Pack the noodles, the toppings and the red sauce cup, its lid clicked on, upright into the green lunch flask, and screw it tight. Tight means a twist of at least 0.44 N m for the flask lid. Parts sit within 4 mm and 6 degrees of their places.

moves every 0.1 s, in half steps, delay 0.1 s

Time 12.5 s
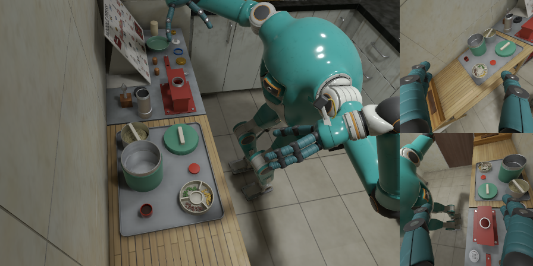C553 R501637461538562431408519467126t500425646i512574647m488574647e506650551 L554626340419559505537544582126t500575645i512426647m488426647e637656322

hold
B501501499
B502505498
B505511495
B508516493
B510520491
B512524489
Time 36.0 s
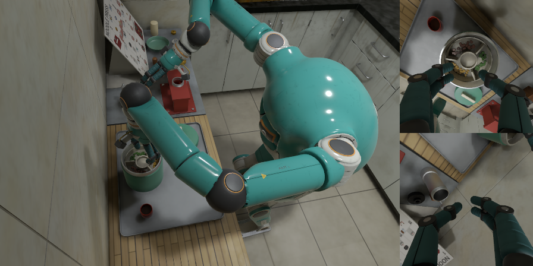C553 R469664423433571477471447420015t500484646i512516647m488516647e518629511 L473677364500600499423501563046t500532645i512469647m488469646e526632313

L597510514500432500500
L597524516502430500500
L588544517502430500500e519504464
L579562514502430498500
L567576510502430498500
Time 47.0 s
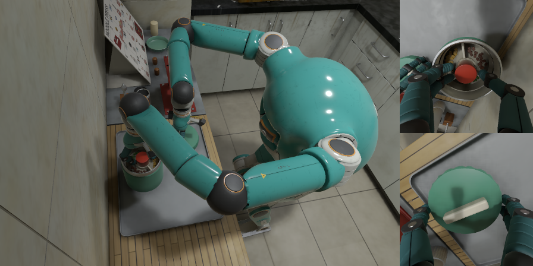C553 R499710401500600500483500402126t500426645i512570647m488569647e497647477 L470685363500600500415500448045t500532645i512469647m488469647e525632313

R490418486500464500500t500540506 L516462474515500510500t500517500i500483500m500483500
R485412478500440500500e499452480 L522484463524500514500t500524500i500476500m500476500
R483412475500420500500 L522498459534500519500t500526500i500472500m500473500
R481414475500408502500 L522504461537502522500t500528500i500474500m500475500
R480416473500404502500 L524506463537502522500t500518500i500479499m500479499
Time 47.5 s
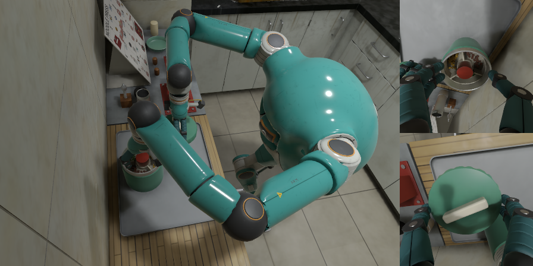C553 R496689397500600500525500403126t500426646i512569647m488569647e497636473 L474677356489598517415499448090t500554646i512447647m488447647e535632296

R473430466500404500500 L524508463539500522500t500509500
R464454454500404500500e496486443 L522510461539500524500t500506499
R457478445498404502500e497492439 L522512463539500524500t500503499
R456498441498406502500e497502437 L521516465539502522500
R454508441500406502500e500508433 L518524470537502522500
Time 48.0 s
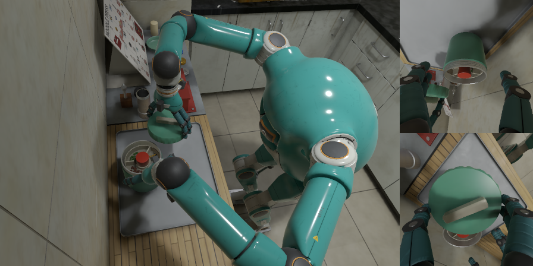C553 R488673386500600500592500460126t500426646i512569647m488569647e496632460 L480679347469581550415499448126t500575645i512426646m488426646e557641274

R454510441500404502500 L511534477537500522500
R456510441498404502500 L506540487539500524500
R456508441495404503500 L501542496539502524500
R457510445497414504500 L500540500535500521500
R464508454498428502500e517494438 L498534502528500518500
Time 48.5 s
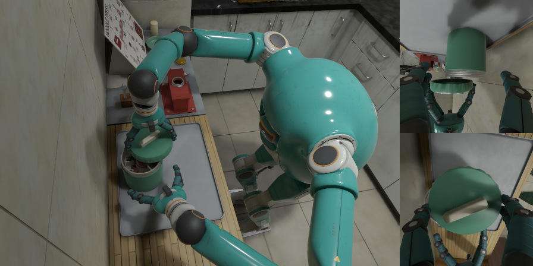C553 R476675370501600500588499547126t500426646i512569647m488569647e497634440 L482687343455550574414500449126t500575645i512426646m488426646e575653265

R476506468498452502500 L498524502518500513500
R486502484499478504500 L500512502e506522503
L500504502e500500502
hold
R500502500
